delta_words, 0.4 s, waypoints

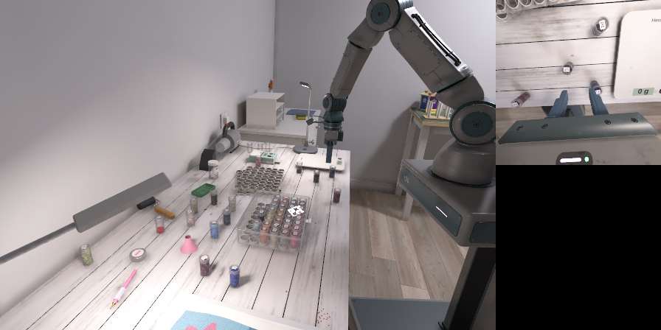R 327 421 1121, 0 100 -1, 28 1 96, 40. Base. Camera 1276, 0 37 93, 100 0 0

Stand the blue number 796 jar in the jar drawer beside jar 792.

R right 30 down 20 away 36 tipaway 0
